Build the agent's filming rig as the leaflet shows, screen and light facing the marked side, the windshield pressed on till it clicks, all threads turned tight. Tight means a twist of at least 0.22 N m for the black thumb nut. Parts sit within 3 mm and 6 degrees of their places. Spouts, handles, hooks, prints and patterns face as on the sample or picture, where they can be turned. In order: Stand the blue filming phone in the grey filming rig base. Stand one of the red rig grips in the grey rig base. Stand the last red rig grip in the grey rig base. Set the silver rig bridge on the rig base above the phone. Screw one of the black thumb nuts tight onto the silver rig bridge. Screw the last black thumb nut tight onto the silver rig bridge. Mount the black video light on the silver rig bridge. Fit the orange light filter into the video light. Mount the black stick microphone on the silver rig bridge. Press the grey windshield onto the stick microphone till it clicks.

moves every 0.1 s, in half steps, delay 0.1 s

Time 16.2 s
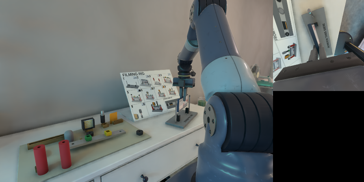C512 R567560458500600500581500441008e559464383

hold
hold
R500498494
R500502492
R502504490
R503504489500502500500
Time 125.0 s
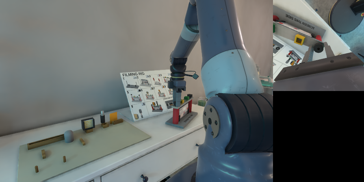C512 R551559435500600500517500401039e552451366

R501498499499394499500
R501500499499394499500
R500500500500396500500
R500498500500396500500
R500498497500394500500
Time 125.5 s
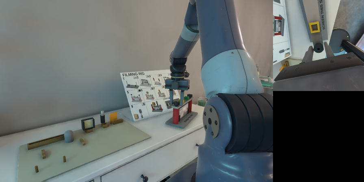C512 R551558435500600500591500459039e552451366

R500498497500394500500
R501500499500396500500
R500500500499394499500
R500498500499396499500
R500498500500396500500
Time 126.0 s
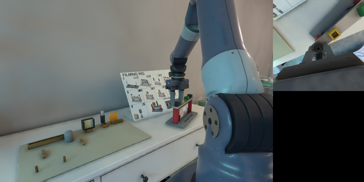C512 R551558435500600500584500554039e552451366

R501500499500394500500
R500500497500396500500
R500498497500396500500
R501498499500402500500
R501500499500438500500
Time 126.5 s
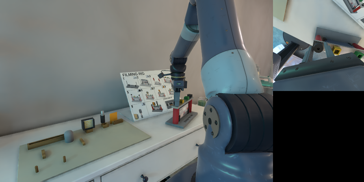C512 R551558435500600499493501600039e552451366

hold
hold
R499498499501500499485
hold
hold
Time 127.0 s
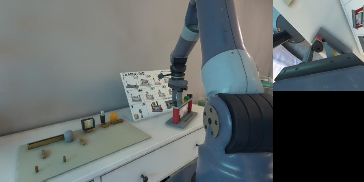C512 R551558435500600500475500597035e552451366

hold
hold
R500500500500500500493
hold
R500500500500500500504
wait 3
R501500499500544500500
R501500499501588501500
R501500499501602501500
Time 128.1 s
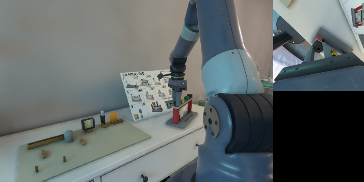C512 R551558435501600500497500600030e552451366

R501500499501606501500
R501500499500606500500
R501500499500606500500
R501500499500604500500
R501500499501604501500
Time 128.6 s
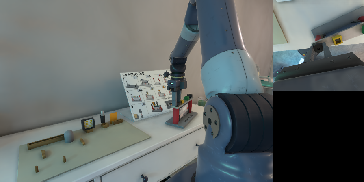C512 R551558435500600500575500566030e552451366

R501500499501606501500
R501500499501606501500
R501500499501606501500
R500500500501604501500
R500500500500604503500
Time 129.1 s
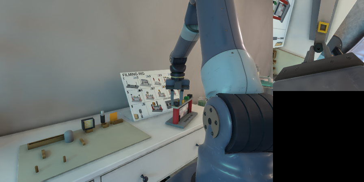C512 R551558435501600500597499474030e552451366

R500500500501606501500
R500500500501606501500
R500500500501606501500
R500500500501604501500
R500500500501606501500
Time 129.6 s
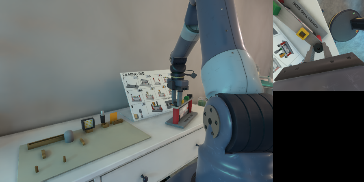C512 R551558435500600499523499403030e552451366

R500500500503604500500
R500500500503604500500
R500500500503606500500
R500500500501604499500
R500500500500606500500
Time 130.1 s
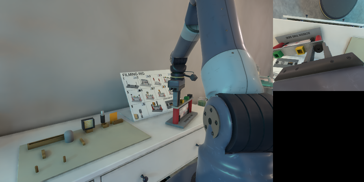C512 R551558435500600499439500420030e552451366

R500500500500598500510
R500500500501562499500
hold
hold
R501498499500492500500
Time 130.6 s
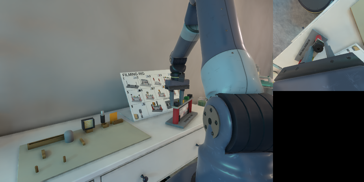C512 R551559435501600500403501475040e552451366

R501498499500456500500
R500498500500418500500
R500500500500400500500
R499500499500396500500
R500500497500394500500
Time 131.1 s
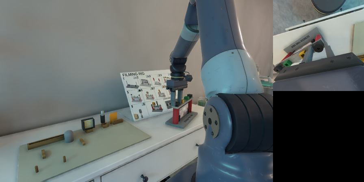C512 R551558435500600500427500431040e552451366

R501498499500396500500
R501498499499394499500
R500498500499394499500
R500500500500396500500
R501500499500394500500
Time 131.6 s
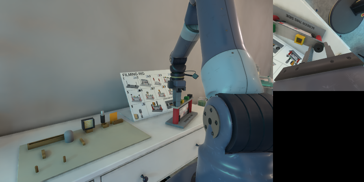C512 R551558435501600500517500401040e552451366

R500498497500396500500
R500498497500396500500
R501498499500394500500
R500500500499394499500
R500500500499396499500
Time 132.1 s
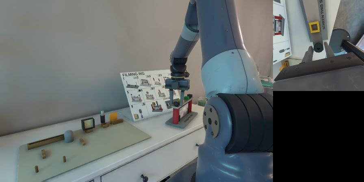C512 R551558435500600500592500460040e552451366

R500500500500396500500
R501498499500396500500
R500498497500396500500
R500498497500394500500
R501500499500396500500
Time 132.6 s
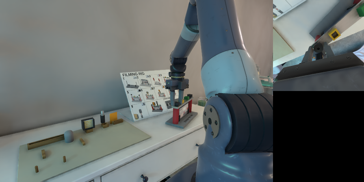C512 R551558435500600500584500554040e552451366

R500500500500396500500
R500498500501396499500
R499498499501396499500
R500498497500402500500
R501500499500438500500
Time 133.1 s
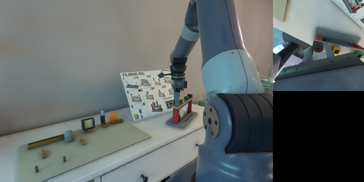C512 R551558435500600500503500600040e552451366

R501500499500478500500
hold
R500498500500500500484
hold
hold
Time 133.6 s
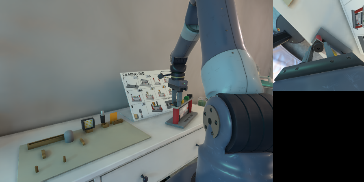C512 R551558435500600500475500597032e552451366

hold
hold
R500500500500500500492
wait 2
R500500500500544500500
R500500500500588500500
R500500500500602500500
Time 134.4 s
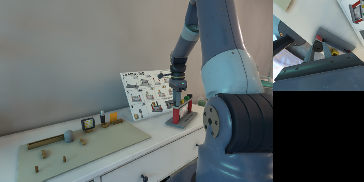C512 R551558435500600500497500600031e552451366

R500500500500604500500
R500502500500606500500
R500502500500606500500
R500504500500604500500
R500504500501606501500
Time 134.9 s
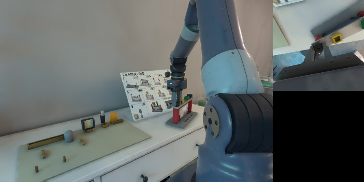C512 R551558435500600499581500558031e552451366

R500504500501606501500
R500506500500604500500
R500506500501604501500
R500506500501606501500
R500508500501606501500
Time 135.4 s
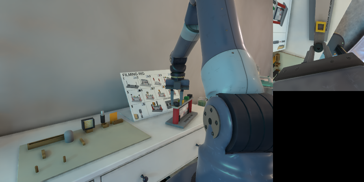C512 R551558435500600500594499465031e552451366

R500508500501602501500
R500508500501586501500
R500508500501568501500
R500508500501560501500
R500508500501558501500
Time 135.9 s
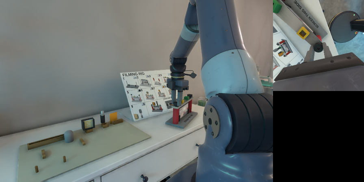C512 R551558435500600499540499408031e552451366

R500508500501558501500
R500508500503558500500
R500508500503558500500
R500508500503558500500
R500508500503558500500
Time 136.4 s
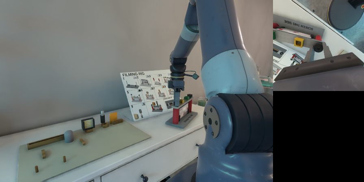C512 R551558435500600499487499401031e552451366

R500508500503556500500
R500500500500488500500
hold
hold
hold
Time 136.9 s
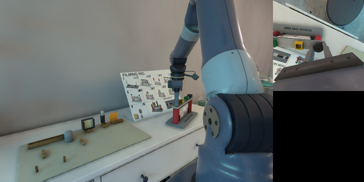C512 R551558435500600499475499403031e552451366

hold
R500510500
R500518500500502500500
R500520500500524500500
R500520500500550500500
R500520500500562500500
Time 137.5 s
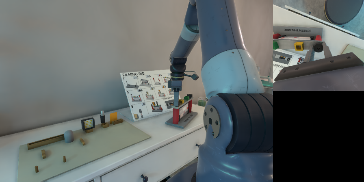C512 R551558435500600499460499408031e552451367

R500520500500560500500
R500520500500540500500
hold
hold
hold
